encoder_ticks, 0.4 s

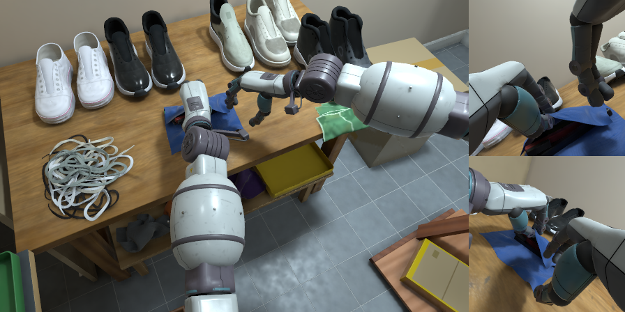R joints 62 33 -59 82 47 -35 21, 834 -69 831, 16 26 -95, 88 40 26, 58, tips 21 19 153, 30 97 155, 6 97 155. L joints 44 6 -25 73 -19 -22 39, 924 37 830, 63 -13 -77, -76 7 -64, 0, tips 21 -46 152, 29 -62 154, 7 -61 152. Torso joints 520. Base. Camera 310 220 1495, 50 -25 -83, -43 -90 1
2754,2429,1378,2985,2587,1652,2282,58,21,19,153,30,97,155,6,97,155,2544,2118,1767,2880,1830,1792,2494,0,21,-46,152,29,-62,154,7,-61,152,520,0,0,2048

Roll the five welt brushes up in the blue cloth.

2753,2428,1377,2984,2587,1653,2281,57,21,19,153,30,96,155,6,97,155,2538,2125,1759,2884,1817,1791,2514,0,23,-57,149,29,-55,151,6,-60,152,521,0,0,2048
